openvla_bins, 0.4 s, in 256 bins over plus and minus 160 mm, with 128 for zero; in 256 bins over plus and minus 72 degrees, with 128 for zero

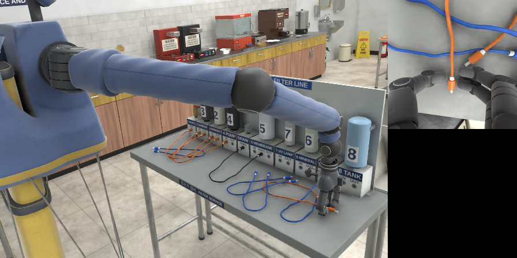R 503 305 1278, 11 92 37, 64 -35 69, 21, tips 0 -22 158, 15 21 160, -15 21 160. Camera 788, -8 -93 -36

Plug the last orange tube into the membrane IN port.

128 128 128 128 128 128 37 128 128 128 128 128 128 128 128 128
